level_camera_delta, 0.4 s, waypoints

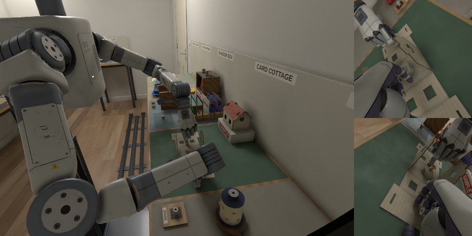R 39 504 480, -1 100 8, -11 -8 99, 27, tips 16 18 106, 16 76 108, 6 43 75, -10 40 66, -21 39 60. L 18 474 697, 8 99 15, -12 -14 98, 50, tips 15 -2 125, 15 -91 125, 6 -44 74, -10 -40 66, -21 -39 60. Base. Camera 504, -2 47 88, 100 5 0

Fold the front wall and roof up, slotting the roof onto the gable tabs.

R500500500500500500499t500500500m500500500r500500500l500500499 L500515503500500500500t500500499i500500500m500500500r500500499l500500500
